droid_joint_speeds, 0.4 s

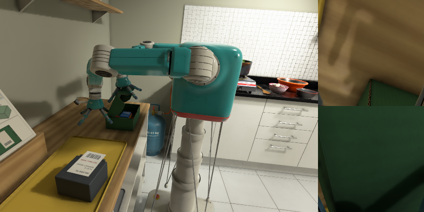R joints 87 26 -82 87 -79 85 114, 397 -34 952, -22 -3 -98, -78 61 15, 126, tips 0 -105 99, 104 0 100, 0 104 100, -104 0 100. L joints 88 22 -105 66 -79 63 42, 520 95 853, 1 6 -100, 96 -27 -1, 126, tips 0 103 102, 104 0 100, 0 -104 100, -104 0 100. Torso joints 486. Base. Camera 59 871 1303, 15 -92 -37, -98 -19 7

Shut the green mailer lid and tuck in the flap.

[-0.04, 0.05, -0.16, 0.32, -0.48, -0.30, 0.34, 0.00, 0.000, 0.000, 0.000, 0.002, 0.000, -0.002, 0.000, 0.003, -0.003, 0.000, 0.000, 0.000, 0.00, 0.00, 0.00, -0.01, 0.00, 0.00, -0.01, 0.00, 0.000, 0.000, 0.000, 0.000, 0.000, 0.000, 0.000, 0.000, 0.000, 0.000, 0.000, 0.000, 0.000, 0.000, 0.000, 0.000]
